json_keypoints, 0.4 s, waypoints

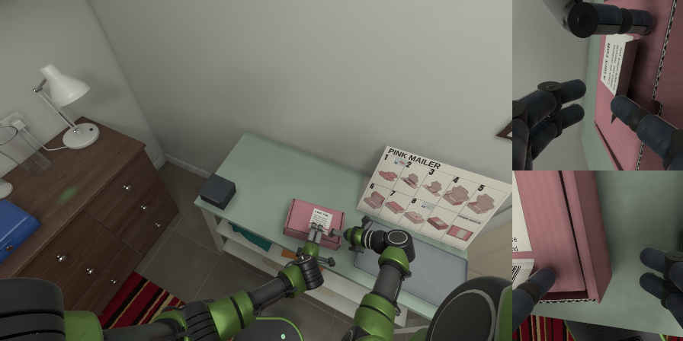R 441 -333 66, 26 15 -95, -39 -89 -24, 69, tips 0 -44 146, 12 42 146, -12 42 147. L 465 -226 109, 89 -35 -30, -28 11 -95, 20, tips 0 20 145, 12 -18 147, -12 -18 147. Base. Head 0 54. Camera 119 -16 987, 58 1 -82, 0 -100 -1
{"right": {"points": [409.4, -350.7, 180.7, 458.7, -293.5, 77.2, 423.6, -372.8, 55.3], "thumb": [0.0, -44.1, 145.9], "index": [11.5, 42.4, 146.5], "middle": [-11.5, 42.4, 146.5]}, "left": {"points": [358.7, -183.7, 145.1, 459.3, -223.6, 89.4, 470.7, -228.1, 127.9], "thumb": [0.0, 19.5, 145.3], "index": [11.5, -17.9, 146.7], "middle": [-11.5, -18.0, 147.0]}, "base": [0.0, 0.0, 0.000], "head": [-0.001, 0.949]}

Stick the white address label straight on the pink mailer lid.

{"right": {"points": [410.1, -349.8, 179.2, 459.0, -293.3, 75.2, 423.7, -372.7, 53.9], "thumb": [0.0, -43.2, 145.9], "index": [11.5, 42.6, 146.5], "middle": [-11.5, 42.6, 146.5]}, "left": {"points": [368.7, -187.2, 148.5, 469.2, -226.9, 92.4, 480.8, -231.5, 131.4], "thumb": [0.0, 19.6, 145.0], "index": [11.5, -18.1, 146.6], "middle": [-11.5, -18.1, 146.9]}, "base": [-0.1, 0.1, 0.000]}
